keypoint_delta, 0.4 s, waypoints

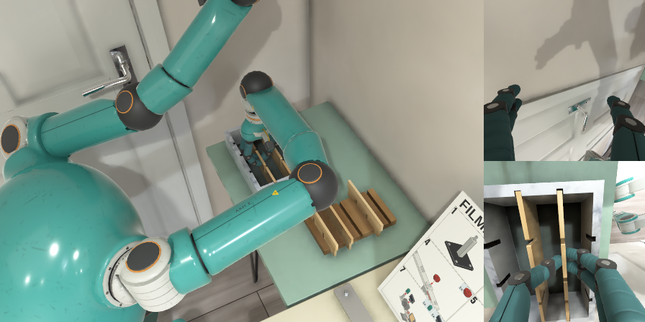R -59 986 848, -4 100 -1, -92 -5 -38, 1, tips 0 -10 145, 12 8 147, -12 8 146. L -154 607 968, -45 57 69, 22 82 -53, 126, tips 0 75 145, 12 -74 147, -12 -74 147. Base. Camera 1047, -8 76 65, 99 11 0

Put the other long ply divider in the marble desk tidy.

R500500500508500503492500497t500495500i500504500m500504500 L500500500 B500500500
